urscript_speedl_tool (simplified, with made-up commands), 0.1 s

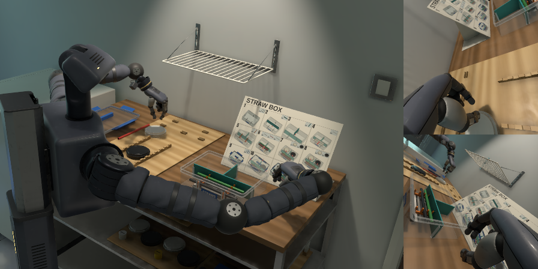R 313 789 1307, -16 87 47, -29 -50 82, 26, tips 15 26 124, 24 67 125, 6 67 125, -10 40 66, -22 39 59. L -147 788 1826, 0 100 4, -99 0 13, 5, tips 15 -33 124, 16 -61 125, 6 -43 74, -10 -40 66, -21 -39 60. Base. Camera 1705, 3 43 90, 100 -6 0

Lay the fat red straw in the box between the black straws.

right: speedl(in_tool([0.000, 0.000, 0.000, 0.00, 0.00, 0.00]), a=5)
right: rq_move(185)
right: set_thumb([0.000, 0.000, 0.000])
right: set_index([0.000, 0.000, 0.000])
right: set_middle([0.000, 0.000, 0.000])
right: set_ring([0.000, 0.000, 0.000])
right: set_little([0.000, 0.000, 0.000])
left: speedl(in_tool([-0.175, 0.156, 0.006, -0.03, 0.05, 0.69]), a=5)
left: rq_move(242)
left: set_thumb([0.000, 0.000, 0.000])
left: set_index([0.000, 0.000, 0.000])
left: set_middle([0.000, 0.000, 0.000])
left: set_ring([0.000, 0.000, 0.000])
left: set_little([0.000, 0.000, 0.000])
set_base([0.000, 0.000, 0.00])
